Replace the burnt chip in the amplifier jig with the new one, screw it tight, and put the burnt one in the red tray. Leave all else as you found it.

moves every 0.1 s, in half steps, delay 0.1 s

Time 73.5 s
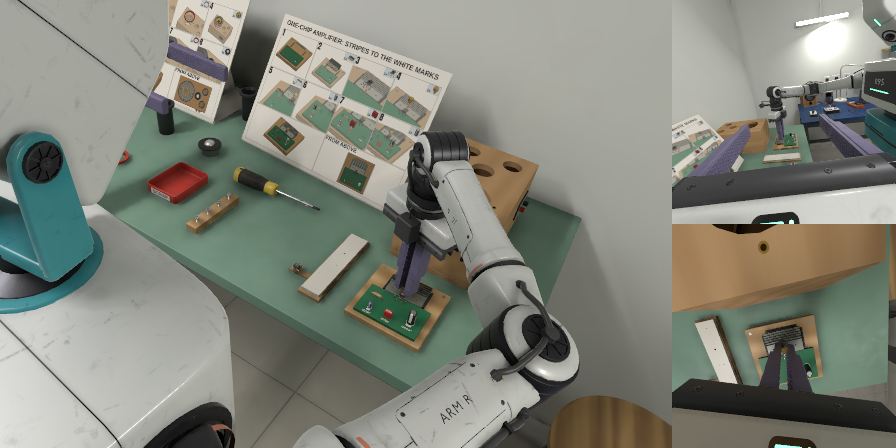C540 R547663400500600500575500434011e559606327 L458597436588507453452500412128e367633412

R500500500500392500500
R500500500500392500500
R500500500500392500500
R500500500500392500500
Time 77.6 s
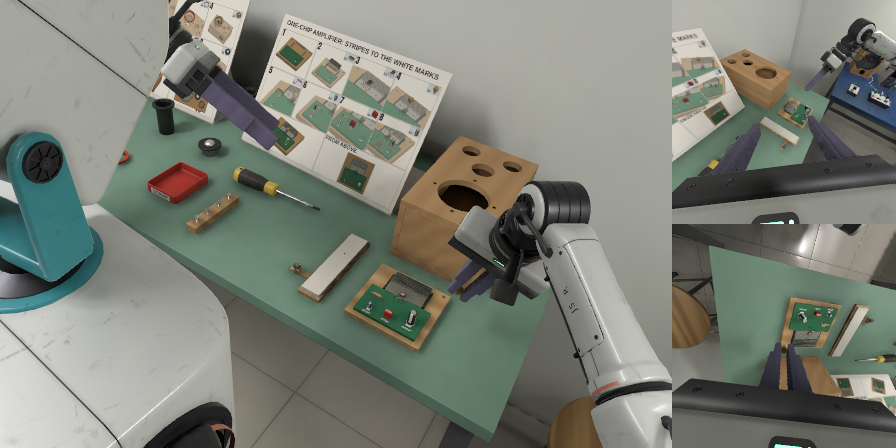C540 R566647385492590542418470549011e575603284 L492609422576565490512471405088e382612426

R535494475519526511500 L561526474499472525500
R535494475520528510500 L562530473499470522491
R536494472520528510500 L569536472501468522500
R534494473519526509500 L572540470504468518491
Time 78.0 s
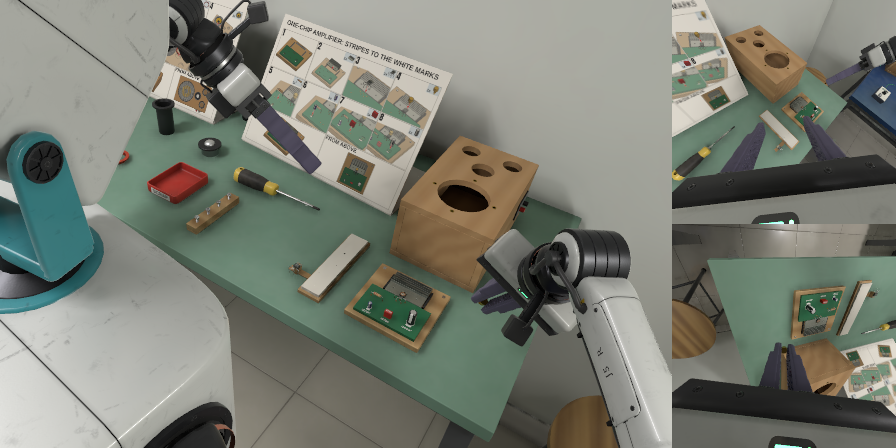C540 R574646379496583556433456560011e574604268 L506615417563578505538475411071e404606429

R531494477517522508500 L576542469509468514500
R524496480514518507500 L577546471511466510492
R515498489509510505500 L579550470515466504500
L579554470518466500491
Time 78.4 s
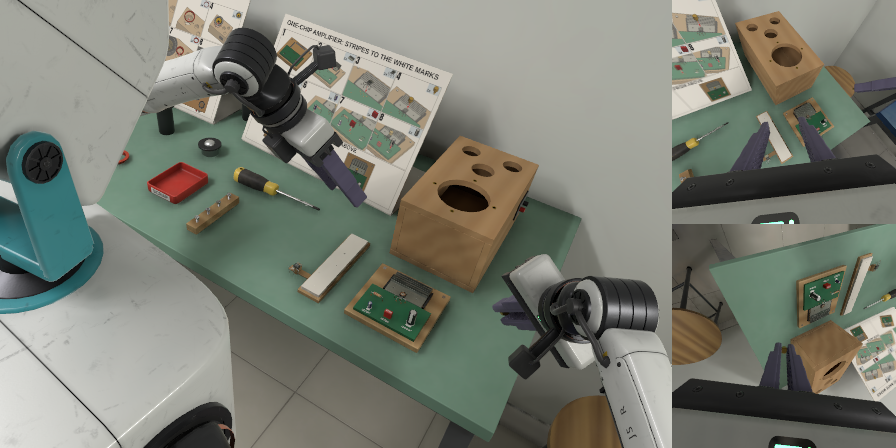C540 R579645375500576565443447563011e572604257 L523626410552581527561487422054e428603425

L577554471519468498500
L575554471519468498491
L572556470519470498500e596502433
L564556472517472499497e585488431
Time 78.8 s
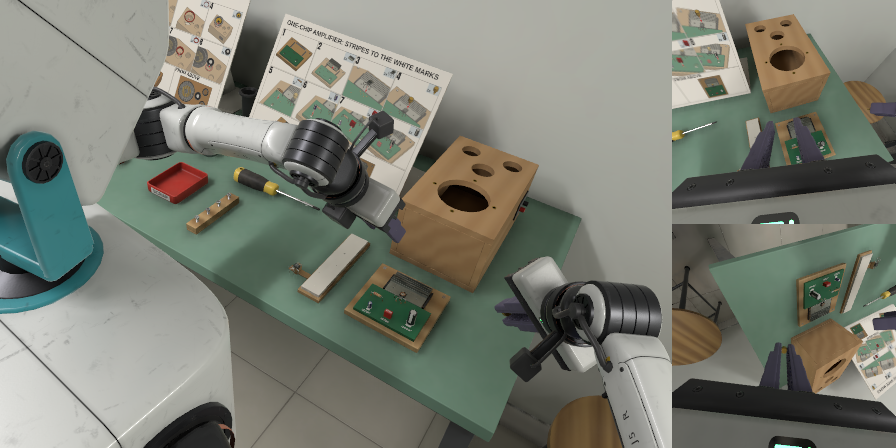C540 R579645375500576565443447563011e572604257 L537636404544576547576495436036e445603416

L548554480513480499500e559490446
L532550487508488498500e536492463
L517552494504494498500
L507554497
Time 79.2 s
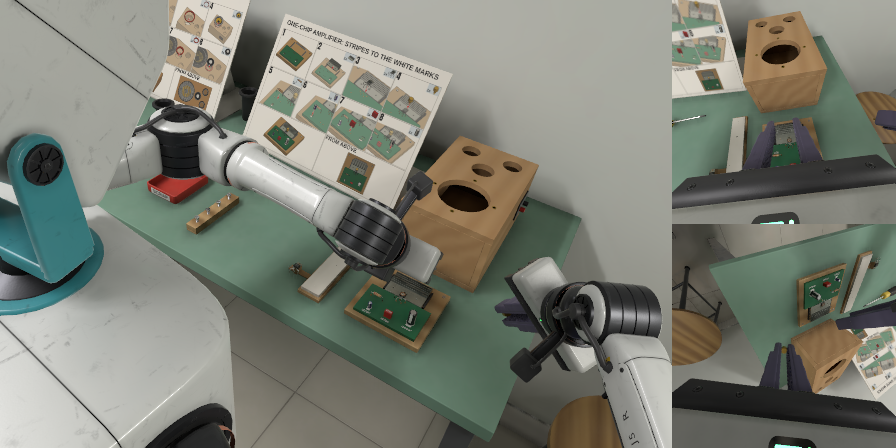C540 R579645375500576565443447563011e572604257 L547647401537571560585500447033e459601404

L502552499
L500546500498500501503
L500528500
L501510497500500500500
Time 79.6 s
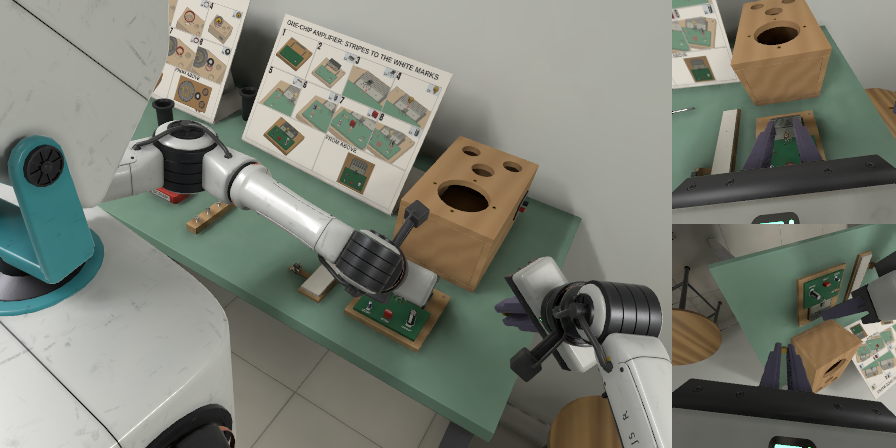C540 R579645375500576565443447563011e572604257 L547658401537571560585500447033e460606402

hold
L500500500500500500496
hold
hold
L500500500500500500506
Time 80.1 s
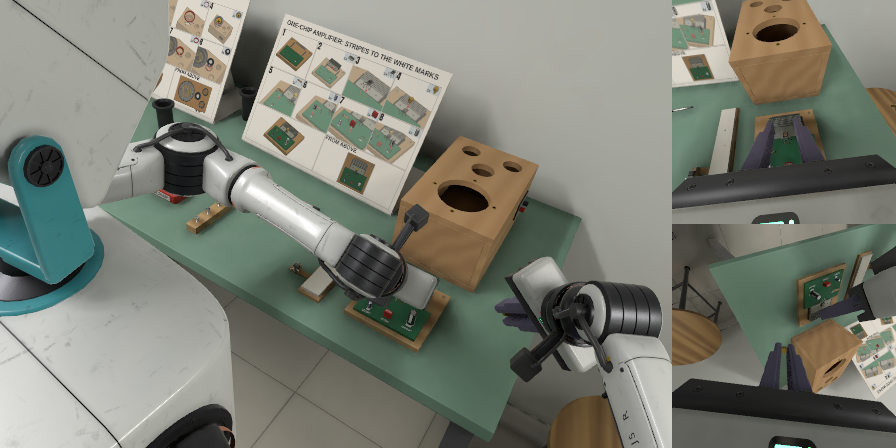C540 R579645375500576565443447563011e572604257 L548658400537571560585500447036e460606402

hold
hold
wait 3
L499512498500500500491
L497522499500500500488
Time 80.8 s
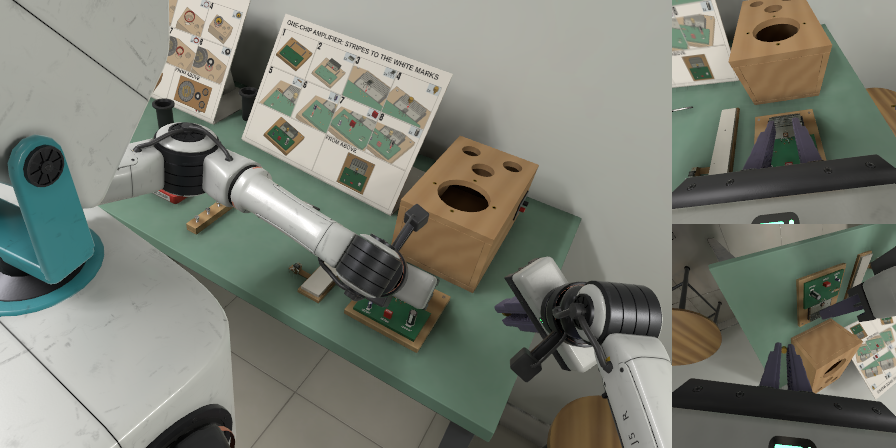C540 R579645375500576565443447563011e572604257 L547659400537571560585500447032e460607402

L497524499
L500518500
hold
L500502500
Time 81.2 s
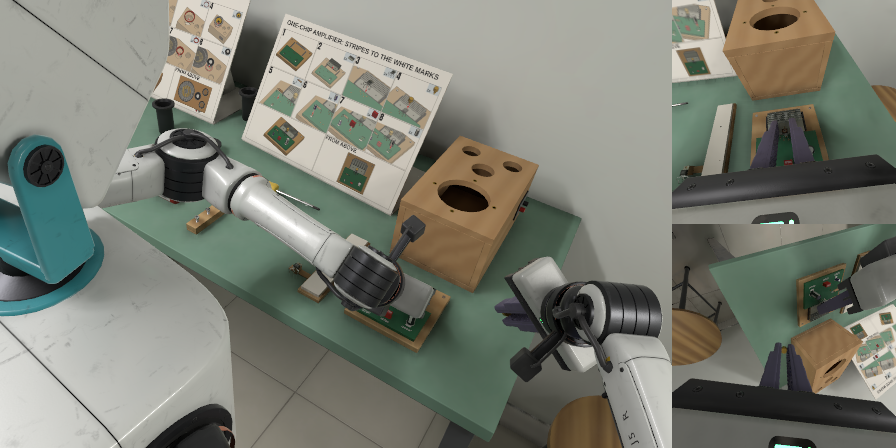C540 R579645375500576565443447563011e572604257 L547663400537571560585500447020e460609401

L498500501500500500480
hold
L500500500
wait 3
L500494500
